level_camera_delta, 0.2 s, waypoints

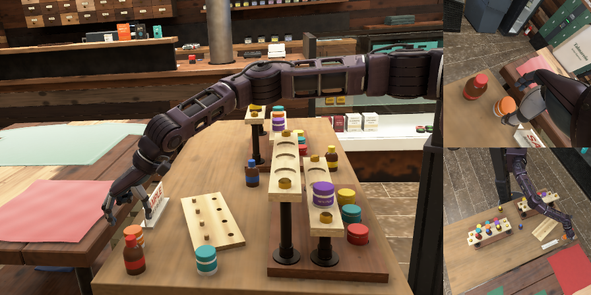R -226 395 686, 0 100 0, -99 0 -14, 62, tips 12 2 105, 20 77 105, 6 76 106, -8 34 55, -19 34 49. Base. Camera 477, -2 34 94, 100 7 0

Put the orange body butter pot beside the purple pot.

R497507506500505500500t500500500i500501500m500501500r500500500l500500500 B500500500
